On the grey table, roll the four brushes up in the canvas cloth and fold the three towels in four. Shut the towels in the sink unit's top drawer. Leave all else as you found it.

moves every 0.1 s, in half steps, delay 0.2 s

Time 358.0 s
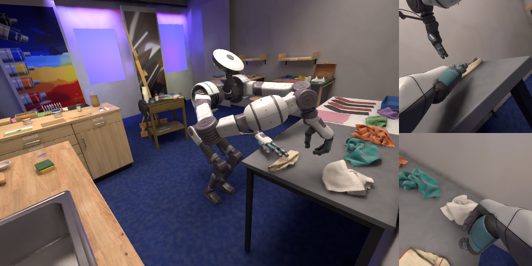C524 R629616435489596527567527431020t522538653i530578655m506578654e508593455 L595660487518590462460543581035t573372592i538323619m506311626e675581567

L485526509500496498500
L496522504
L500512500
hold
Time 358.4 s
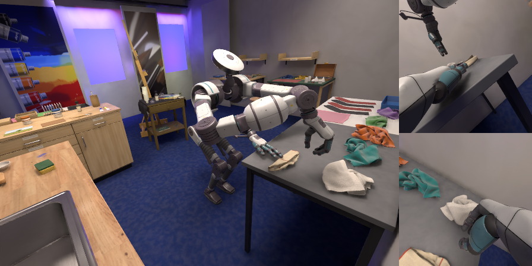C524 R629616435489596527567527431020t522538653i530578655m506578654e508593455 L591665489520590462457543579035t573372592i538323619m506310626e671587563

hold
L502502498
L504502494
L507502492
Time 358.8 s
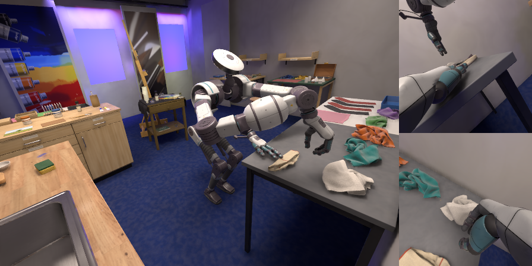C524 R629616435489596527567527431020t522538653i530578655m506578654e508593455 L591666489521590462457543579035t573372592i538323619m506310625e671587563

L509500489
L511500487e504492504
L513500485e504490504
L513500485e504492504
